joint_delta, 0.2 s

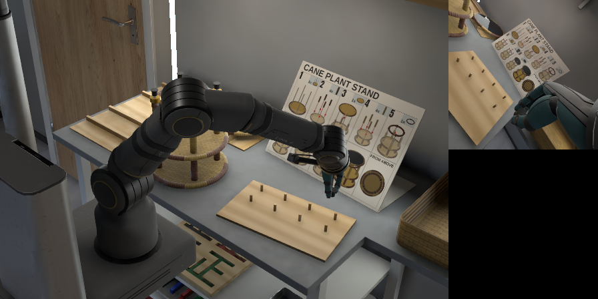R joints 81 31 44 98 17 41 -71, 451 -263 189, 0 0 -100, 97 26 0, 9, tips 12 26 105, 18 45 106, 4 49 105. Torso joints 584. Base. Camera -543 -833 1005, 62 57 -53, 68 -74 1

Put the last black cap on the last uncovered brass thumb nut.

R503425509415512635560491t501506498i499496499m500499499 B500500500
